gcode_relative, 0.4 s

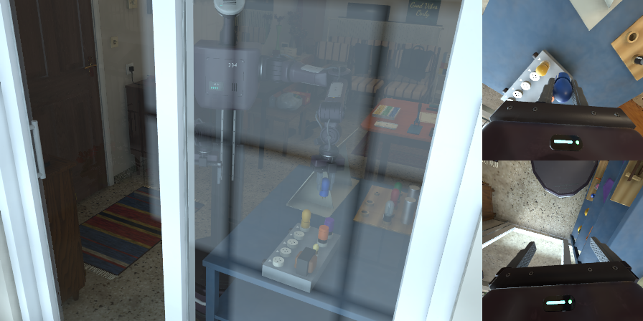R 373 -43 127, 0 0 -100, 0 100 0, 110. L 535 426 212, -1 0 -100, -31 95 0, 32. Base. Camera 2043 239 961, -91 -7 -40, -9 99 3

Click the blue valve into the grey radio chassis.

T1 G91 G1 X0.1 Y-0.4 Z0.0
T2 G91 G1 X55.6 Y-53.3 Z-7.7 A0.3 B0.0 C4.1 S0.0
